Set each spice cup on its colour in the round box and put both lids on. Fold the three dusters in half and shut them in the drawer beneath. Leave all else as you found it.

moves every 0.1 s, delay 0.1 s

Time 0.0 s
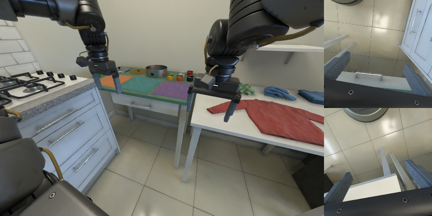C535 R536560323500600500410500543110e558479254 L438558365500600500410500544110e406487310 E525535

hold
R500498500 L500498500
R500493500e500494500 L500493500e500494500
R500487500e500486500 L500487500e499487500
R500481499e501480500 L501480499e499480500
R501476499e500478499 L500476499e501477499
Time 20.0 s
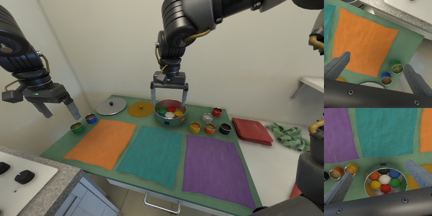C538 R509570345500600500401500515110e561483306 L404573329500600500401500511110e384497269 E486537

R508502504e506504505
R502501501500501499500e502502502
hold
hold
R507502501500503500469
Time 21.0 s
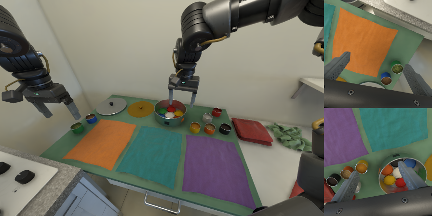C538 R522575349500600500405500532079e573488311 L404574329500600500401500511110e384497269 E486537

R541514507500515500500e537520508
R540514507500515500500
R540514508500515500500
R540514507500515499500
R532511506500512499500
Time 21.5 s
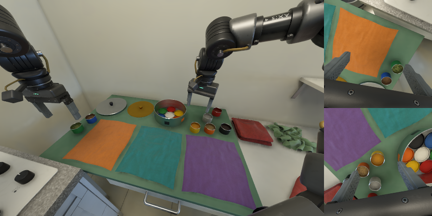C538 R546583353499600500419500559079e595499314 L404573329500600500401500511110e384497269 E486537

R522507504500508499500
R510503502501504500500
hold
R500500500
hold
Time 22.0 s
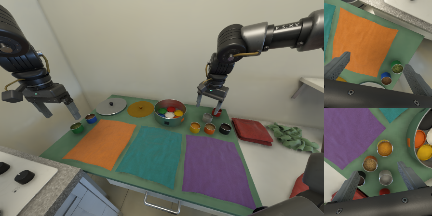C538 R553586355500600500426500567079e599501313 L404573329500600500401500511110e384497269 E486537

R501500501500500500496
R504503505500502500500
R508507510500504500500
R514513517500506500500
R519518523500509500500e504519513
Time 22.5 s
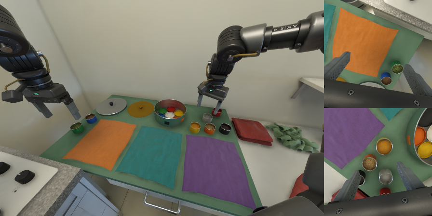C538 R555587357500600501427500569075e599502314 L404573329500600500401500511110e384497269 E486537

R522520526500510500500e504521514
R523520527500510500500e502519513
R522519526500510500500
R521520525500510499500
R517524521500508499500
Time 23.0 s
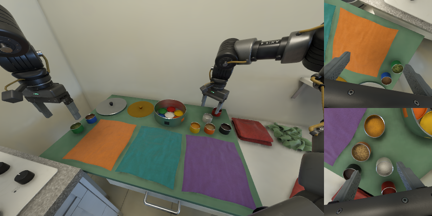C538 R566597370500600500440500580075e601511320 L404573329500600500401500511110e384497269 E486537

R513528516500506500500e502522512
R507527509e506524510
R503520503501501500500
R501510500
R499502499
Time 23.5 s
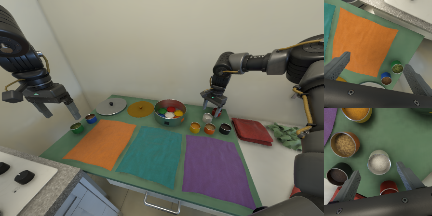C538 R572610377500600499448501585075e601522326 L404574329500600500401500511110e383497269 E486537

hold
hold
R501511501
R501523502
R501529502e504522507
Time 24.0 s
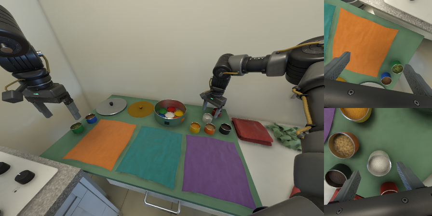C538 R572612377500600500448500585075e602523326 L404574329500600500401500511110e384497269 E486537

R502526502e505522506
R502516501500501500500e504514503
R500506500
hold
hold
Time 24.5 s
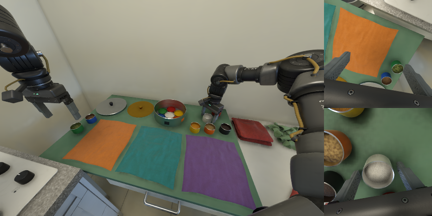C538 R572622378500600500449500586075e603531329 L404573329500600500401500511110e383497269 E486537

hold
hold
R500499500500500500497
R500499500
hold
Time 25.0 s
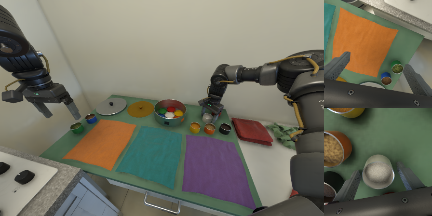C538 R572622378500600500448500586074e603531329 L404573329500600500401500511110e383497269 E486537

R500500500500500500497
hold
R500500500500500500497
hold
R500500499500500500497
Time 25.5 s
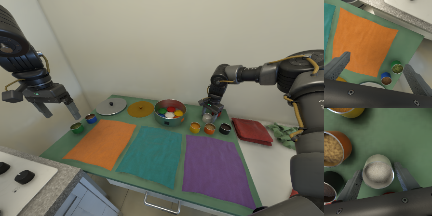C538 R572622378500600500448500586066e603531329 L404573329500600500401500511110e384497269 E486537

hold
R500500500500500500497
hold
R500500500500500500497
hold
